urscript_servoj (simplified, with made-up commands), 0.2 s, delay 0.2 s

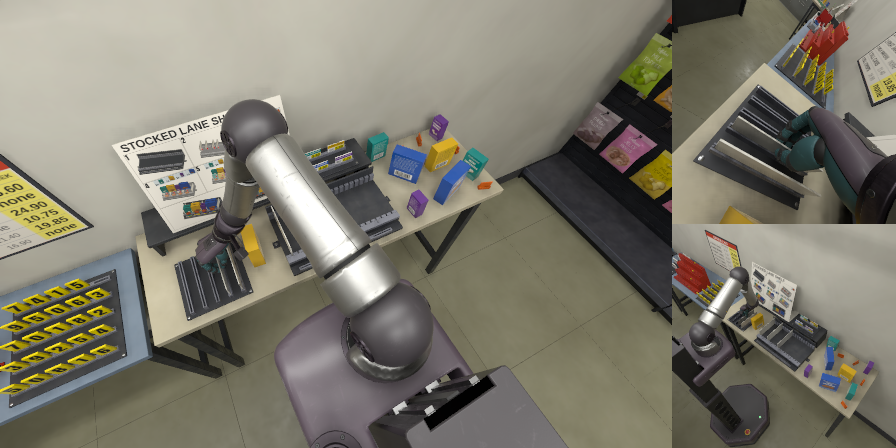R joints -10 72 10 86 67 29 -137, 498 253 27, 0 0 -100, 4 100 0, 0, tips 15 40 124, 24 54 125, 6 54 125, -9 40 61, -21 39 55. Torso joints 910. Base. Camera 3 123 900, 45 -24 -86, -47 -88 0
servoj([-0.1698, 1.2541, 0.1729, 1.5006, 1.1631, 0.5042, -2.3973])
rq_move(255)
set_thumb([0.015, 0.040, 0.124])
set_index([0.024, 0.054, 0.125])
set_middle([0.006, 0.054, 0.125])
set_ring([-0.009, 0.040, 0.061])
set_little([-0.021, 0.039, 0.055])
set_torso([0.910])
set_base([0.000, 0.000, 0.0000])

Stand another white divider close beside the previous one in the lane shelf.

servoj([-0.1858, 1.1853, 0.1492, 1.5441, 1.1663, 0.5281, -2.3702])
set_thumb([0.017, 0.052, 0.120])
set_index([0.022, 0.047, 0.123])
set_middle([0.005, 0.047, 0.122])
set_ring([-0.010, 0.040, 0.058])
set_little([-0.021, 0.040, 0.053])
